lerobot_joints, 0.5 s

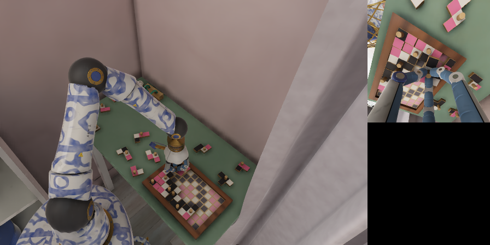R joints 7 46 -49 121 57 40 -46, 325 -284 834, 0 0 -100, 65 -76 0, 7, tips 0 -12 146, 10 5 146, -10 6 146. Torso joints 544. Base. Camera -230 -248 1784, 64 -7 -77, -7 -100 3
{"j1.pos": 7.0, "j2.pos": 46.0, "j3.pos": -48.7, "j4.pos": 121.2, "j5.pos": 57.5, "j6.pos": 40.0, "j7.pos": -46.0, "grip.pos": 5, "thumb_x.pos": 0.0, "thumb_y.pos": -12.1, "thumb_z.pos": 145.8, "index_x.pos": 10.0, "index_y.pos": 5.5, "index_z.pos": 145.7, "middle_x.pos": -9.6, "middle_y.pos": 5.7, "middle_z.pos": 146.2, "t1.pos": 543.9, "forward.pos": 0.0, "left.pos": 0.0, "turn_left.pos": 0.0}

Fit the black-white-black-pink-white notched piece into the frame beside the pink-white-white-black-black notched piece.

{"j1.pos": 12.1, "j2.pos": 47.3, "j3.pos": -47.9, "j4.pos": 124.7, "j5.pos": 62.5, "j6.pos": 37.8, "j7.pos": -47.5, "grip.pos": 0, "thumb_x.pos": 0.0, "thumb_y.pos": -5.8, "thumb_z.pos": 142.9, "index_x.pos": 1.4, "index_y.pos": 1.0, "index_z.pos": 141.0, "middle_x.pos": -0.8, "middle_y.pos": 0.6, "middle_z.pos": 141.2, "t1.pos": 543.6, "forward.pos": 0.2, "left.pos": 0.0, "turn_left.pos": 0.0}
